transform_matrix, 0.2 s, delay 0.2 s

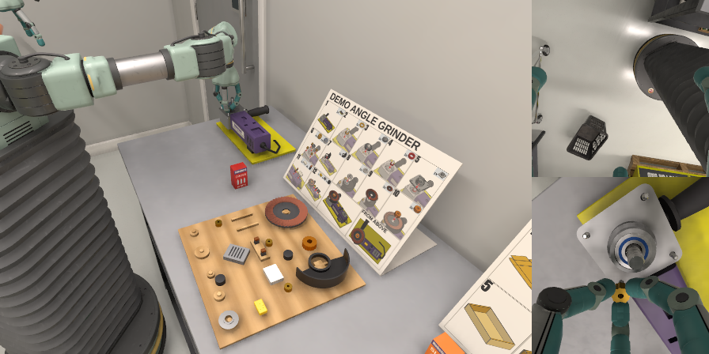R 574 -399 113, 0 0 -100, -25 -97 0, 13, tips 0 -14 146, 13 7 146, -12 7 146. L 392 227 338, 0 0 -100, 0 -100 0, 142, tips 0 82 147, 71 -41 147, -71 -41 147. Base. Camera -449 -882 663, 75 25 -61, 32 -95 0
right matrix: 0.969 -0.246 0.003 0.574 -0.246 -0.969 -0.001 -0.399 0.004 0.000 -1.000 0.113; gripper: 0.013; thumb: 0.000 -0.014 0.146; index: 0.013 0.007 0.146; middle: -0.012 0.007 0.146
left matrix: 1.000 0.000 -0.002 0.392 0.000 -1.000 -0.001 0.227 -0.002 0.001 -1.000 0.338; gripper: 0.142; thumb: 0.000 0.082 0.147; index: 0.071 -0.041 0.147; middle: -0.071 -0.041 0.147
base: 0.000 0.000 0.000

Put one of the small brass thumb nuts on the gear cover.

right matrix: 0.969 -0.246 0.003 0.573 -0.246 -0.969 -0.001 -0.400 0.003 0.001 -1.000 0.103; gripper: 0.000; thumb: 0.000 -0.006 0.142; index: 0.003 0.001 0.141; middle: -0.003 0.001 0.141
left matrix: 1.000 0.000 -0.002 0.391 0.000 -1.000 -0.001 0.227 -0.002 0.001 -1.000 0.338
